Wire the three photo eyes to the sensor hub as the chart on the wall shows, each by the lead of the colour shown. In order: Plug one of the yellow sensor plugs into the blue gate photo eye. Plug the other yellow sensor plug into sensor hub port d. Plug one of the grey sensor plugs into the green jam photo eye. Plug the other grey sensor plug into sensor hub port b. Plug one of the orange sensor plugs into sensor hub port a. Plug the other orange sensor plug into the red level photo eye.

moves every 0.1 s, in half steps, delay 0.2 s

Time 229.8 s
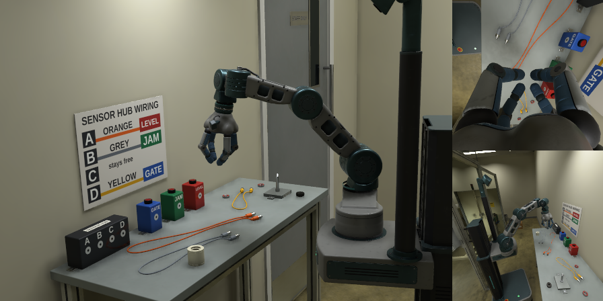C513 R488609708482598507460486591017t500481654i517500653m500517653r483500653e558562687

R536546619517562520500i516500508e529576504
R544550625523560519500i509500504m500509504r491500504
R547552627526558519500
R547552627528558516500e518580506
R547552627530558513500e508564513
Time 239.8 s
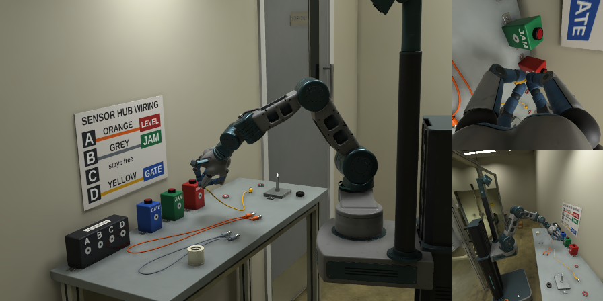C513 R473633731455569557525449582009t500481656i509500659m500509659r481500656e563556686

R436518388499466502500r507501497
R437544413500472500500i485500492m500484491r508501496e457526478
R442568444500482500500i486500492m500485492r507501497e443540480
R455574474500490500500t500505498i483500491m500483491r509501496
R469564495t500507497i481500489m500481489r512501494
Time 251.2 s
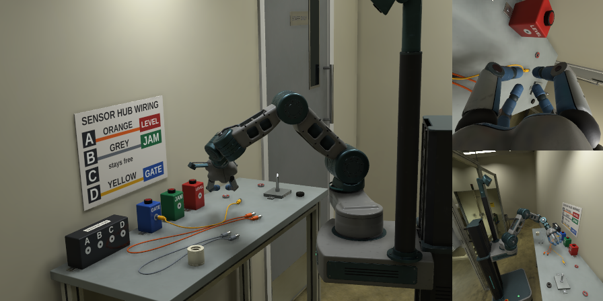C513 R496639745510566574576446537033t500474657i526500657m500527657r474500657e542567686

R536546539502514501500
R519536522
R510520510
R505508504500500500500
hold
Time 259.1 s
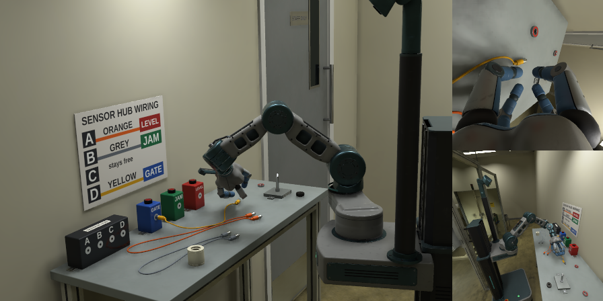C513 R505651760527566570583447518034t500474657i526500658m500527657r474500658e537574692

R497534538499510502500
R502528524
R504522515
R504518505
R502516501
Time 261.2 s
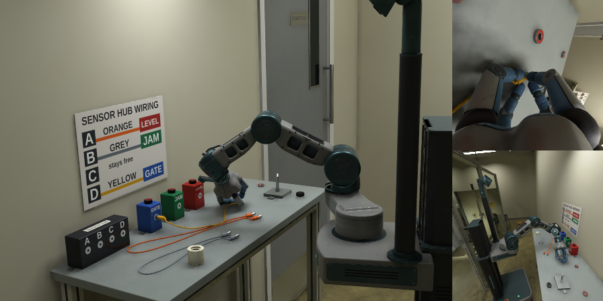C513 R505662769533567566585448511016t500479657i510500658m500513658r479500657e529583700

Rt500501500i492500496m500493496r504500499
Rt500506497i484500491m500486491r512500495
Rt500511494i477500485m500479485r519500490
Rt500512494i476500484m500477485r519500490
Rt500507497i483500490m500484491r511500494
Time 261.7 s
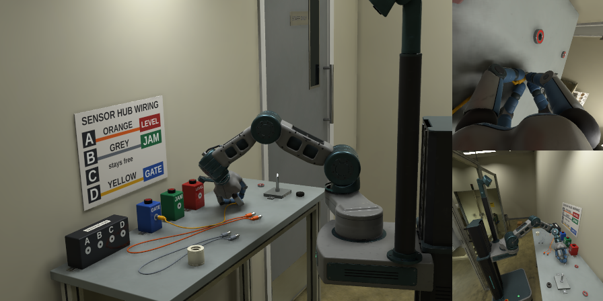C513 R505663769533567566585448511012t500480656i507500658m500511658r482500656e529583700

Rt500506498
hold
hold
R500502500t500505498i487500492m500487493r508500496
R500500500t500503499i489500494m500489495r505500498
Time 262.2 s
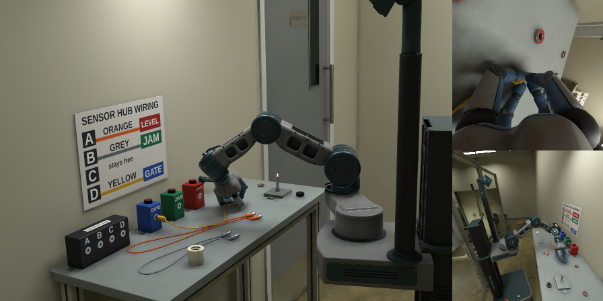C513 R505663769533567566585448511012t500480656i507500658m500511658r483500656e529583700

R500494500m500489494
R500486500
R500474500t500504498
R500466500
R500456500
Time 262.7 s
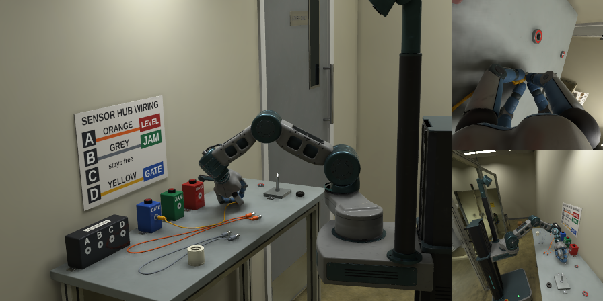C513 R505661769533567566585448511013t500479657i507500658m500511658r482500656e530582700

R500452500
R500466500
R500486500
hold
hold
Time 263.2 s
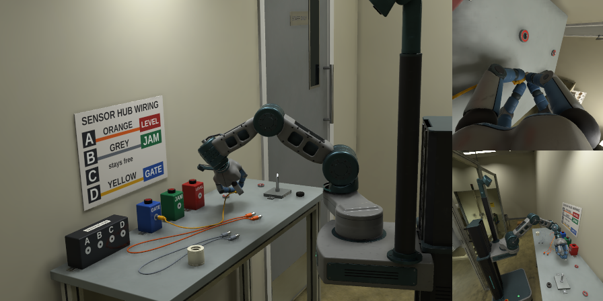C513 R505651769533568566585448511013t500479656i507500658m500511658r482500656e531577699

R497488498
R495472494
R489450484500498500500
R480434473500496500500
R462430447500486500500e501454461
R446438418501474498500t500505498i487500493m500488493r507500497e505450444
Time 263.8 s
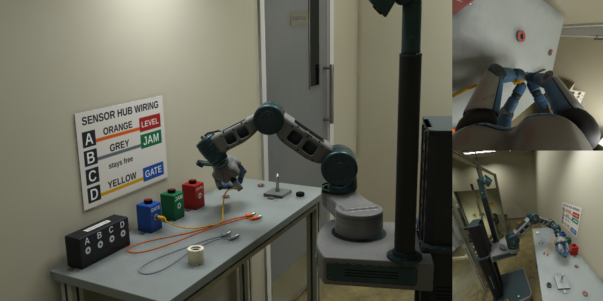C513 R504646768532568566584448512013t500479656i507500658m500511658r482500656e532574698

R433462396503464500500t500506497i485500491m500486492r509500495
R426484385503456500500t500504498i489500493m500489494r506500497
R423498383501454498500
R422500380501454498500t500505498i487500493m500487493r508500497
R421502382501454498500t500507497i484500491m500485491r510500495
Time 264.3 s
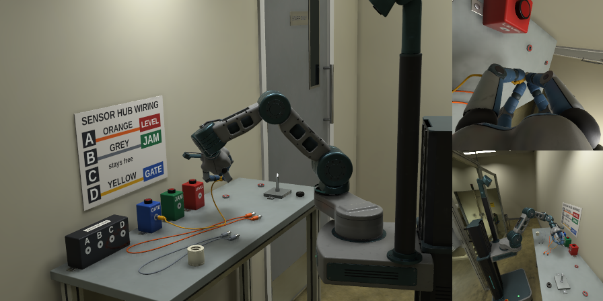C513 R489633746514567573579448532013t500480656i507500658m500511658r483500655e534564684

R423500383500452500500t500504498i489500494m500489494r506500497
R424500381500452500500i489500494
R424500381500452500500t500505498i488500493m500488494r506500497
R421502382502452501500t500504499i489500494m500489495r505500498
R423502383502452501500t500505498i488500493m500488493r506500497e497508460
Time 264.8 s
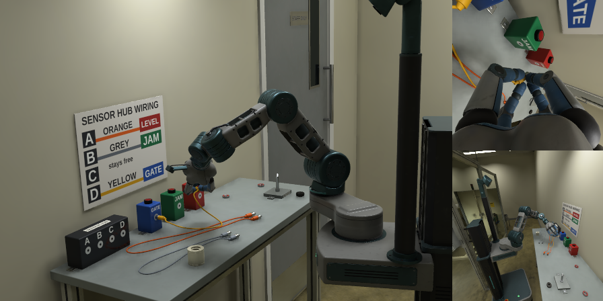C513 R468633715483566573558446561013t500479656i507500658m500511658r483500656e535562671

R424500381500452500500t500506497i486500492m500485492r508500496e493508465
R423500383499452502500t500508496i483500490m500483490r511500494e491508468
R419506385500454503500t500509496i481500489m500482490r513500494e485510469
R421518392500456503500t500510495i480500487m500480488r514500493e480518470
R424546418500464500500t500511495i478500486m500478487r516500492
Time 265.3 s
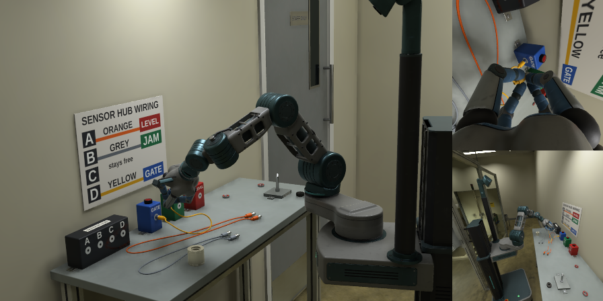C513 R447633683454565560527446579013t500480656i507500658m500511658r483500655e534563661

R431568449500476500500
R447576478499488502500
R464566495
R481544506499498502500
R490526507
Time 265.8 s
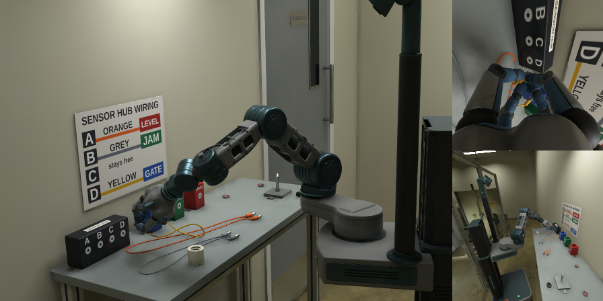C513 R428646664439564546506445583012t500480656i506500658m500511658r485500655e524572653

Rt500509496i481500488m500481489r511500494
R499504502t500505498i488500493m500487493r505500497
Rt500504498i490500494m500489494r503500498
hold
Rt500504498
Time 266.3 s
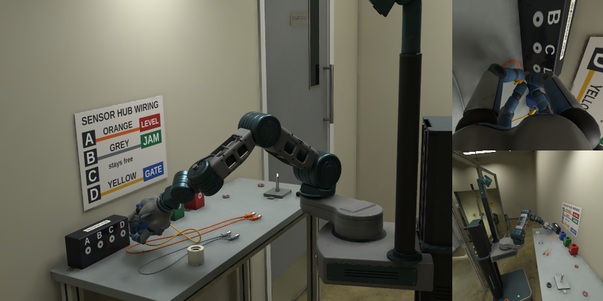C513 R425652664438564546505446584013t500479656i507500658m500511658r484500655e520576652

hold
R496498505t500508497i483500490m500483491r510500495
R488498509t500512494i477500485m500477486r517500491
R482500511499502502500t500513494m500476485
R480500510
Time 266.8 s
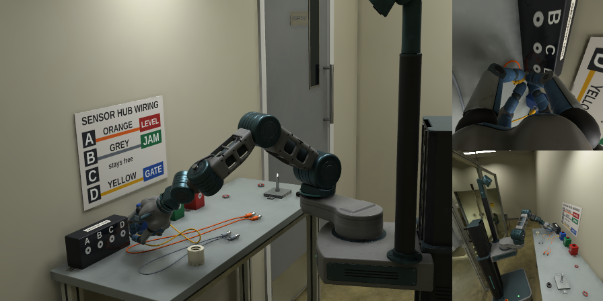C513 R425652665438564546505446584013t500479656i507500658m500511658r483500655e520575652

R484500508
R490498507
R491498508
R491500506
R490500507
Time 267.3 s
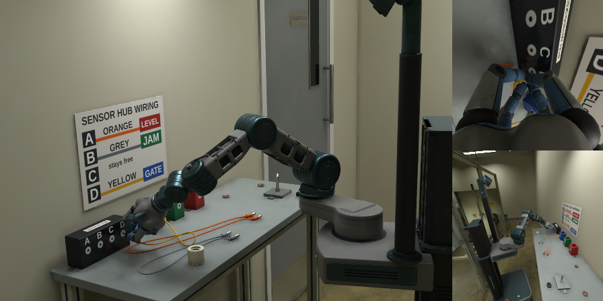C513 R421652667438564546506446584012t500480656i506500657m500511658r485500655e517577653

R490500510t500507496i475500483m500474483r511500493
R493500510t500510494i470500478m500469479r515500490
Rt500496505i499500500m500494500r494500506
hold
Rt500497504
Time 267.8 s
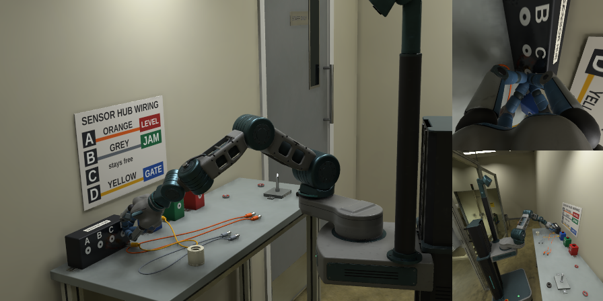C513 R419652669438564546506446584005t500487653i506500657m500511658r492500651e516577654

Rt500503501m500494498r500500503
Rt500505500r503500501
Rt500505500r505500500
Rt500506499i497500498m500495497r506500499
Rt500507499r506500499
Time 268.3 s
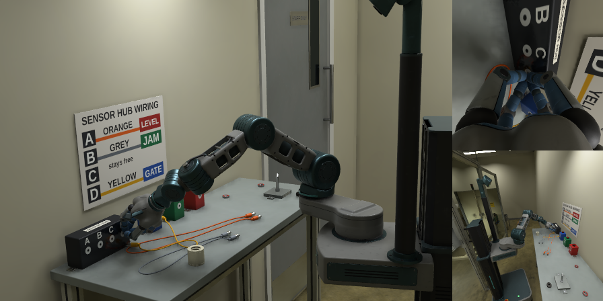C513 R419652669438564546506446584007t500486658i509500659m500511660r487500658e516577654

R500500500t500507499i497500498r506500499
R500500500t500506497i491500495m500489495r508500496
Rt500515491i479500487m500477486r521500487
Rt500522485i469500477m500467476r532500477
Rt500523485i467500475m500465474r533500476
Rt500521485i468500475m500466474
R508498493t500514490i477500482m500475481r523500483
R518496486t500498496i498500493m500497492r503500493
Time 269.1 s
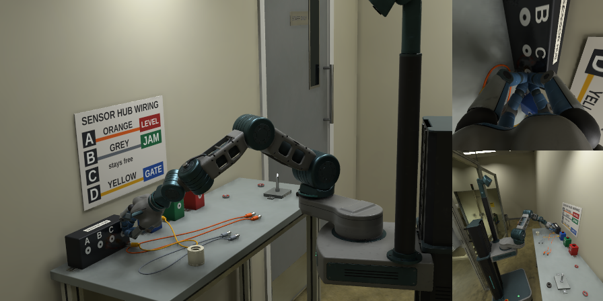C513 R419652669438564546506446584001t500490658i508500658m500510659r491500658e516577654

R535490473t500484500i518500499m500516498r484500499
R548482466t500482501i521500501m500519500r481500501
R550476463t500486502
R546476465
R536482472t500499500i503500500m500503500
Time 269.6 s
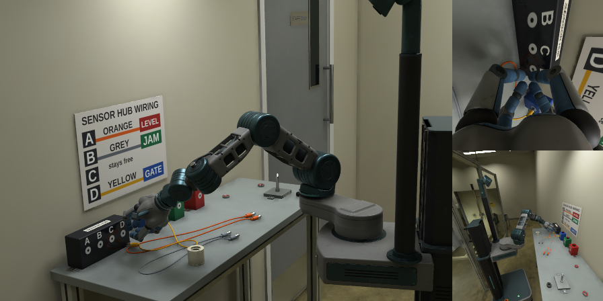C513 R425650664438564546506446584024t500477656i519500656m500520656r482500656e521574652

R526488482t500501500m500499500r499500500
R512494491i499500500
R504498498i499500500r501500500
hold
Ri499500500m500499500
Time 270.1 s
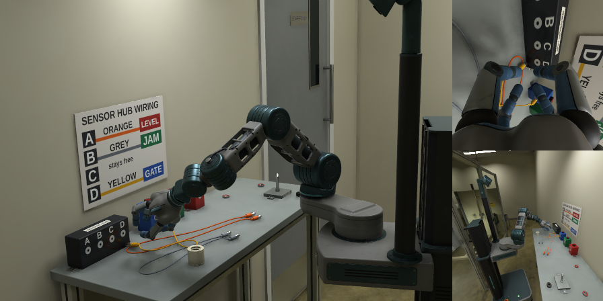C513 R434646658438564546506446584037t500473657i529500657m500528657r473500658e527570650

hold
R500500503500498500500i499500500
R502502511500494500500t500501500i499500500m500499500
R503506522498486499500
R505510536500476497500
R507512545500470497500
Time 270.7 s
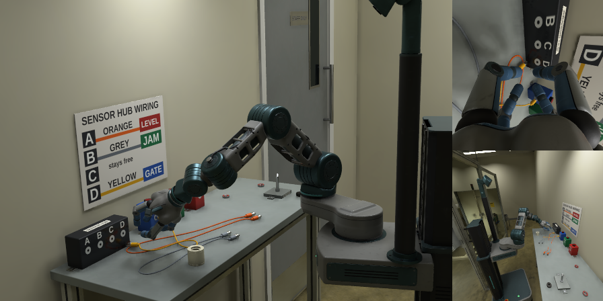C513 R434646660436564543502446584034t500473657i527500657m500527657r473500658e528569653

R507510548500470497500
R506510539498474499500
R504506525498482499500
R502502514498490499500
hold
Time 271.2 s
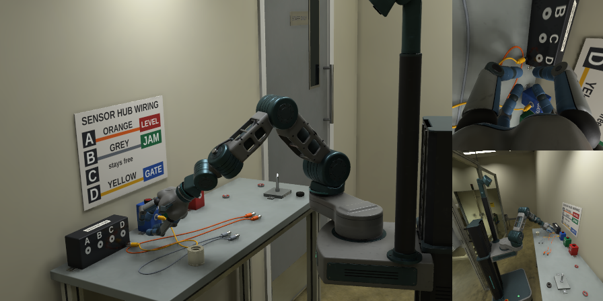C513 R435649669430565528483446583034t500474657i527500657m500526657r473500658e534565665

hold
hold
R488508499
R475516497498502499500
R460524493500504497500
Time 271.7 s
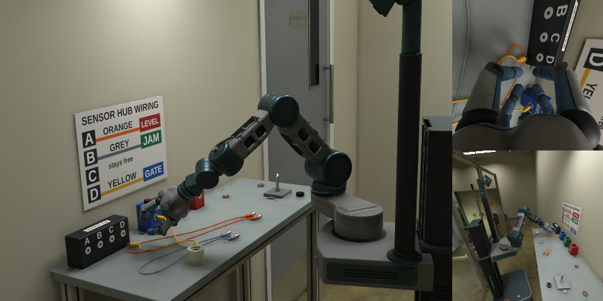C513 R435649670429566526481447582034t500474657i527500657m500526657r473500658e535564668

R453526493500504497500
R458530496498504499500
R466532499498502499500
R477526501
R486520502500500500500
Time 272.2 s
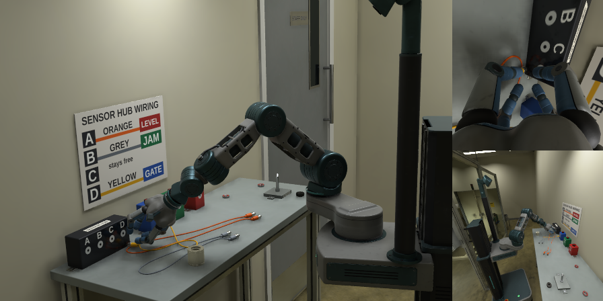C513 R425656669432568528482448583034t500474657i527500657m500526657r473500658e526570664

R495518504
R499514502
R501508498
hold
hold
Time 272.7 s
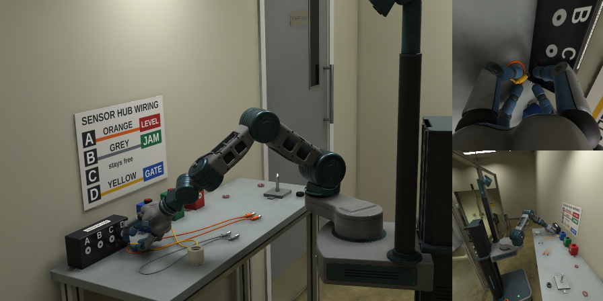C513 R422661669432568528482448583034t500474657i527500657m500526657r473500658e521574663

Rt500504500i496500500m500495500r505500500
hold
R500502500t500504500i496500500r505500500
Rt500504500i496500500m500495500r505500500
Rt500504500i496500500m500495500r505500500
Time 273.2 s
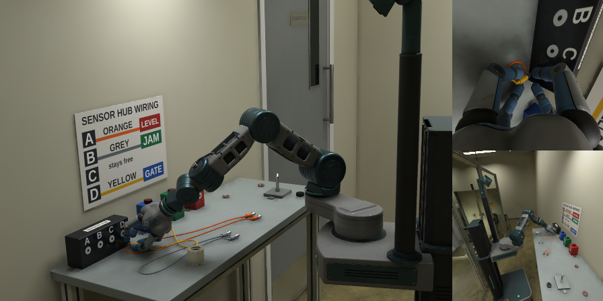C513 R422661669432568528482448583027t500477657i524500657m500523657r477500658e521574663

Rt500499500i496500500m500495500r500500499
Ri496500500m500495500r500500499
Ri496500500m500495500
Ri496500500m500495500
Ri495500500m500495500
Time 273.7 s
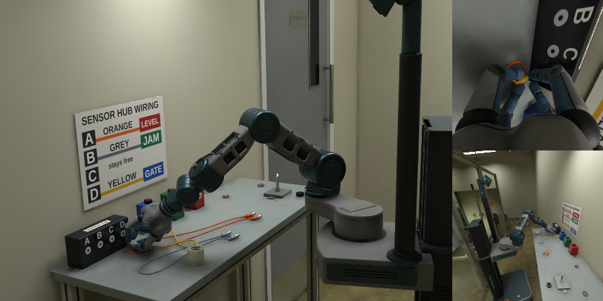C513 R422661669432568528482448583020t500477657i518500657m500516657r478500658e521574663

Ri495500500m500495500
Ri495500500m500495500
Ri495500500m500495500
Ri495500500m500495500
Ri494500499
Rt500502499i495500497m500494497r503500499
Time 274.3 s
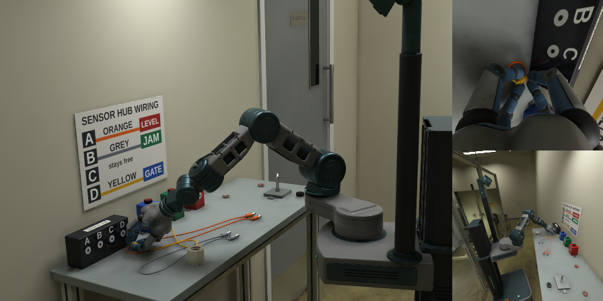C513 R422661669432568528482448583014t500477657i512500658m500510659r478500657e521574663

Rt500507497i487500492m500486492r512500495
Rt500512494i480500487m500479486r519500490
Rt500513494i477500486m500477485r520500489
Rr518500490
hold
Rt500511495
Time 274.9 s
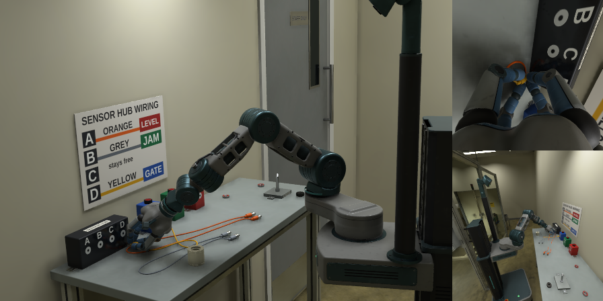C513 R422661669432568528482448583008t500480656i511500658m500507658r482500656e521574663

hold
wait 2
R500494500
R500486500
R500476500e509496504
R500468500
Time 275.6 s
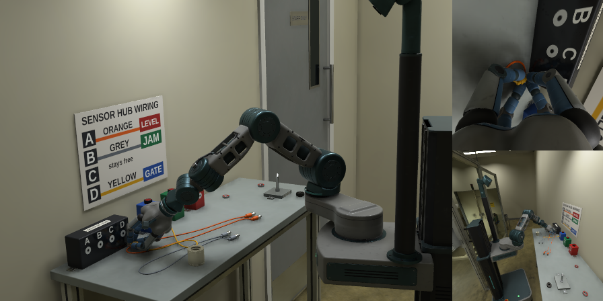C513 R422661669432568528482448583008t500480656i510500658m500507658r482500656e521574663

R502456501
R500450500
R500466500
hold
hold
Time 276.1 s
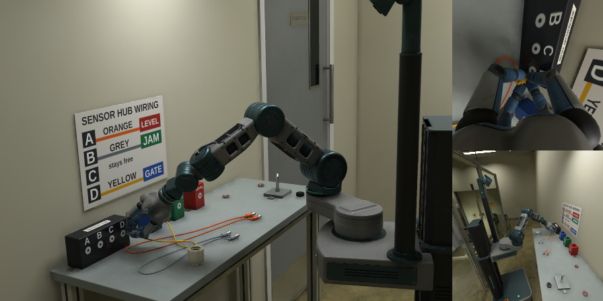C513 R422651669432567527482448584008t500480656i510500658m500507658r482500656e525570665

hold
hold
R501500496500504503500
R504502491502508504500
R510508483504514505500
R516512479504520508500
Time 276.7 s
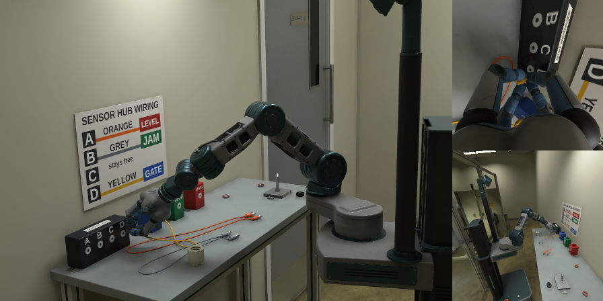C513 R423650669432567528483448584008t500480656i510500658m500507658r482500656e525570665

R515512476506522509500
R514508478506520509500
R509506484505514506500
R506504492502508504500
R502502497502504501500
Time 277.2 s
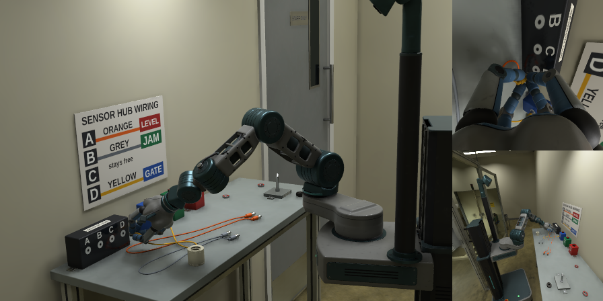C513 R426652664433562541500444583008t500480656i510500658m500507658r482500656e523574655

hold
hold
hold
R491498506502500501500t500514493i474500483m500474482r522499488
R480498510502500504500t500523486i462500469m500462468r535499476
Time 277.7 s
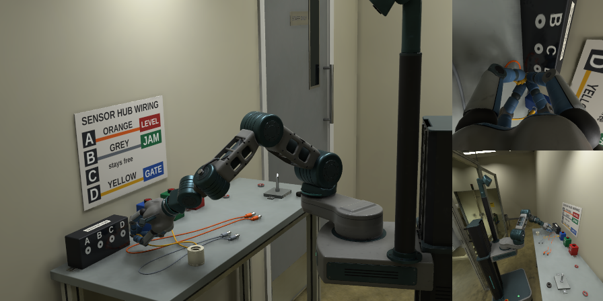C513 R427653663433560545504443582008t500480656i510500658m500507658r482500656e522575652

R478500513t500527483i457500463m500458461r539499470
R480500513i457500462
R486498509500498500500m500458461r539499470
R490500507r538499470
R492500507
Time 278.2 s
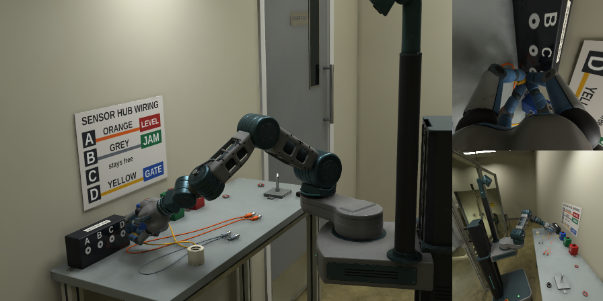C513 R422653666432558545505442582006t500481655i510500657m500506657r483500656e519577653

R491500506
R488498509
R487500510
R490500510
Rr538499470
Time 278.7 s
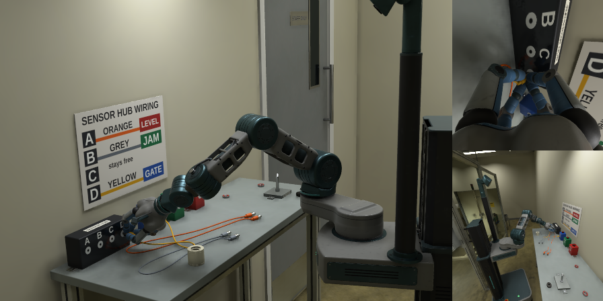C513 R420653667433559545504443582006t500481655i510500657m500506657r483500656e518577653

Rr538499470
Rr538499470
Rr538499470
R490500510r538499470
R486500512r538499470
R482500517r538499470
R479500522r538499470
R481500523r538498470
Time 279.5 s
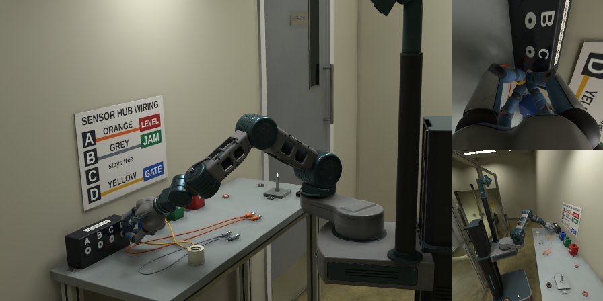C513 R419652668433559544504443582006t500481655i510500657m500506657r483500655e517577654

R481498523
hold
R484500518
R487500518
hold
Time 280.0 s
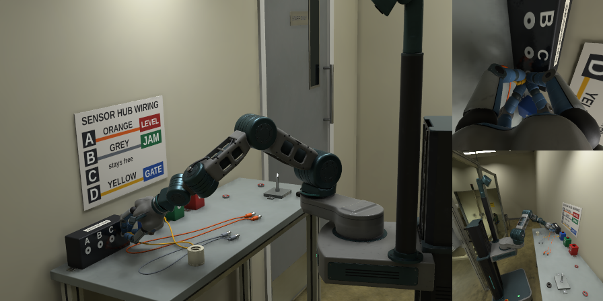C513 R419653668433560544503443582006t500481655i510500657m500506657r484500655e517577654

hold
R492498511
R496498505
R500500500
R502500497
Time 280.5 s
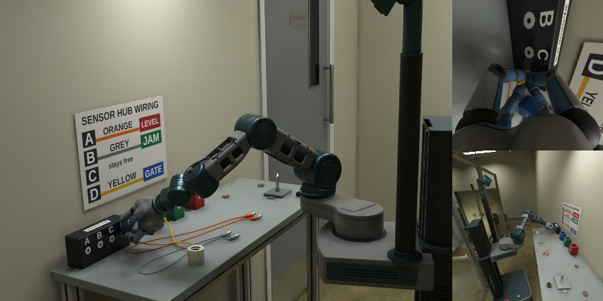C513 R419653668433559544504443582006t500481655i510500657m500506657r484500655e517577654

R502500497
R504500495
hold
hold
Rt500514493i476500484m500476483r522500487
Rt500499500i501500500m500499500r501500500
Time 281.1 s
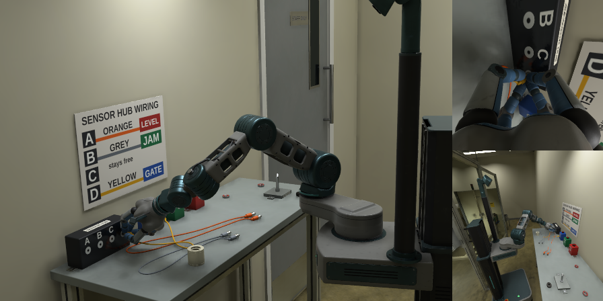C513 R419653668432558545505442582006t500481655i510500657m500506657r484500655e517577653

Rt500498500i502500500m500502500r498500500
Rt500496500i504500500m500504500r496500500
Rt500493500i511500499m500512499r493500499
R501500498t500491501i512500499m500517499r491500500
Rt500493502r491500501
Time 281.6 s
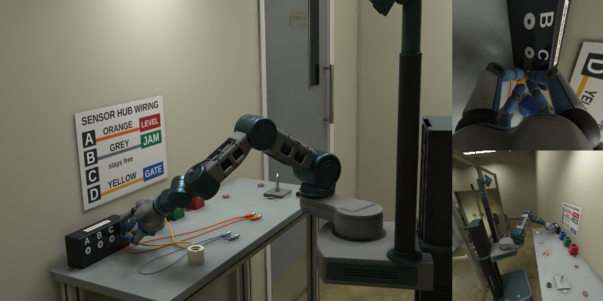C513 R419653667432558545505442582015t500477656i514500658m500510658r479500656e518577653

R500500503t500500501i506500500r497500501
R502496501t500504501r501500501
R504492498
R508484496
R513476492498500499500
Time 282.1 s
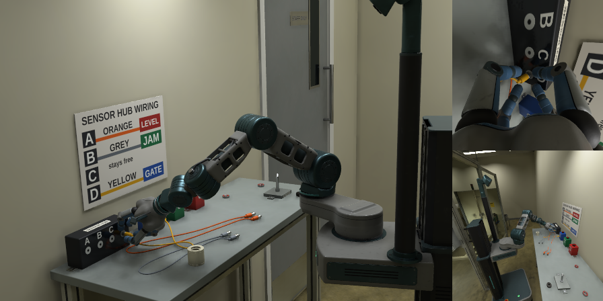C513 R420652667432558545505443582035t500472658i526500657m500526657r472500657e518577653

R520466487497500498500
R528460483496500495500
R533458482496500492500
R533460482496502492500
R528468486496502492500
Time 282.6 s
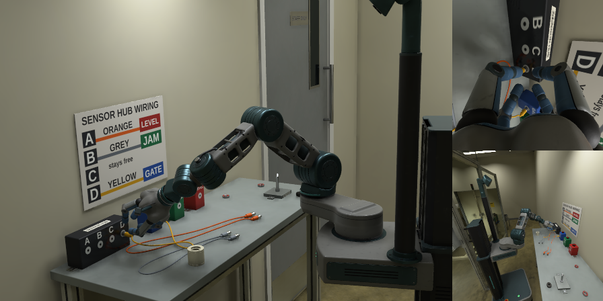C513 R425645664433561543503444583034t500474658i526500657m500526657r474500657e523572654

R521474486496500495500
R513484492498500496500e514496505
R507492498
hold
hold
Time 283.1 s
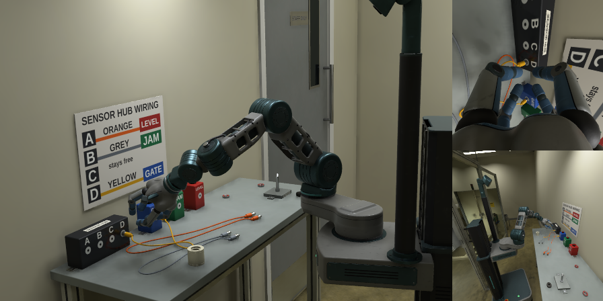C513 R431638661437565542500446584034t500474658i526500657m500526657r474500657e528566655

hold
R503500502497506498500
R509500504496514495500
R520498507494522491500
R527496510490532487500
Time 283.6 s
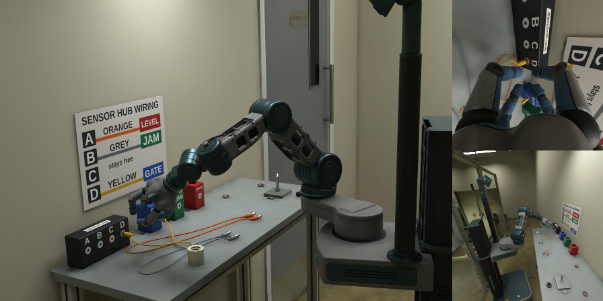C513 R431638661439567543502448585034t500474658i526500658m500526657r474500657e528567655

R537494517484544485500
R545496523480554483500
R551496525478558483500
R555496526475562484500
R558496526474564488500
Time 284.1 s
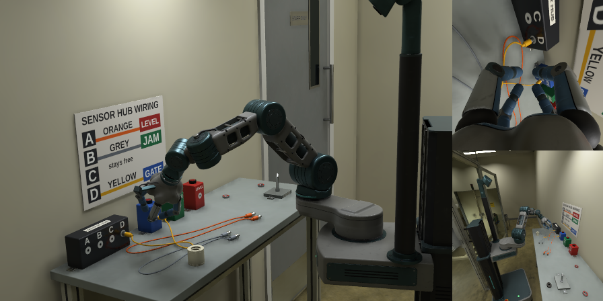C513 R441637666465579550527457586034t500474658i526500658m500526657r474500657e524567652

R561498525479564492500
R565498523488566496500e486492502
R567502517497568498500e484484491
R566504512507568498500e475484474
R566506509515568496500e467492461
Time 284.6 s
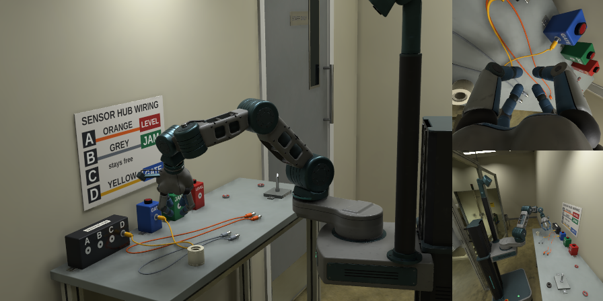C513 R460637672501589545573468560034t500474658i526500658m500526657r474500657e518565653

R560506507518562493500e462498454
R552506507517554490500e460502453
R554510508516552489500e461502456
R560520510516554489500e465506464
R562530511513546490500e479502477
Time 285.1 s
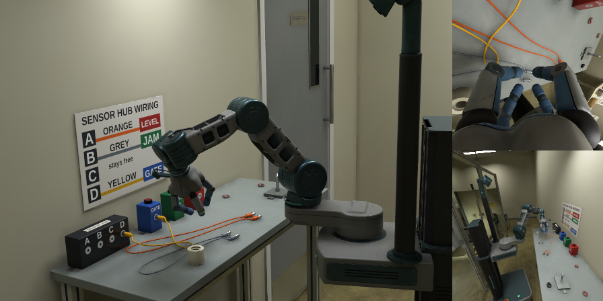C513 R474638674528583548590460516034t500474658i526500658m500526657r474500657e512563645

R553540512509530492500e500492493
R542540511505514496500e514486505
R526530505
R512516501
R503506500499500502500
